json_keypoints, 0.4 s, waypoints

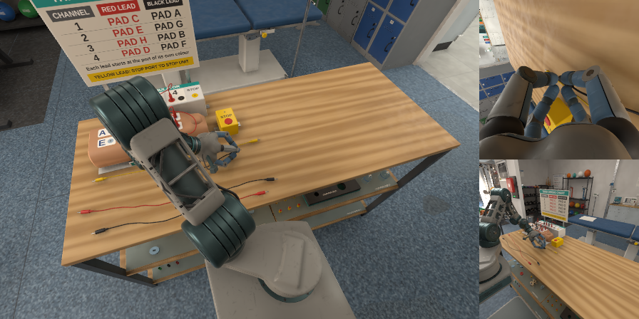R 477 13 872, 12 -79 -60, 64 52 -57, 14, tips 0 -16 156, 18 0 156, 0 18 156, -13 0 155. Base. Head -18 56. Camera 8 141 1525, 53 -17 -83, -31 -95 0
{"arm": {"points": [462.9, 108.0, 944.1, 466.0, 3.9, 882.0, 488.0, 22.0, 862.5], "thumb": [0.0, -15.5, 155.8], "index": [17.5, 0.0, 156.3], "middle": [0.0, 18.0, 156.4], "ring": [-12.6, 0.0, 154.9]}, "base": [0.0, 0.0, 0.000], "head": [-0.316, 0.975]}

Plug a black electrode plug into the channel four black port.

{"arm": {"points": [464.4, 107.6, 1017.8, 476.1, 10.7, 947.3, 491.0, 21.1, 938.4], "thumb": [0.0, -15.0, 155.8], "index": [12.7, 0.0, 154.4], "middle": [0.0, 13.3, 154.5], "ring": [-12.5, 0.0, 154.9]}, "head": [-0.314, 0.974]}
